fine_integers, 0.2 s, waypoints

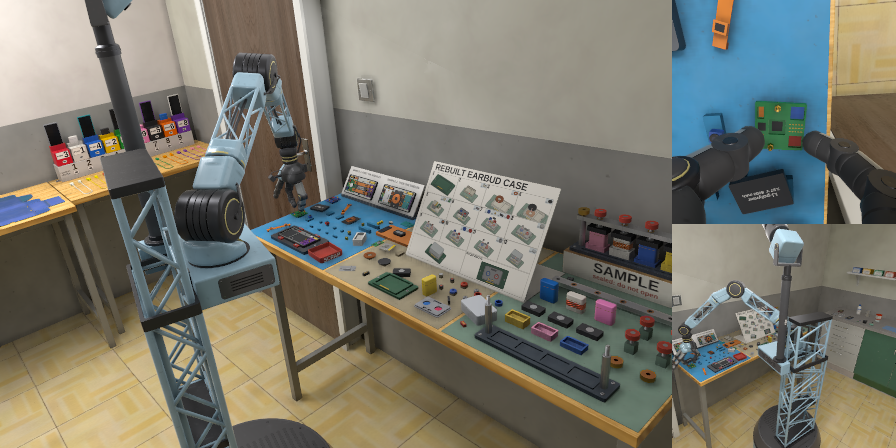R 499 632 51, 0 0 -100, -13 99 0, 32, tips 0 -29 176, 30 124 157, 0 27 178, -30 124 157. Camera -138 -1312 851, 34 85 -41, 90 -42 -12
49892,63237,5125,2007,-31350,36,3240,0,-2918,17596,3034,12445,15684,0,2652,17793,-3034,12445,15685

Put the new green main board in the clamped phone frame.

49869,63183,4115,2041,-31344,56,3233,0,-2935,17592,3034,12482,15666,0,2632,17787,-3034,12481,15667
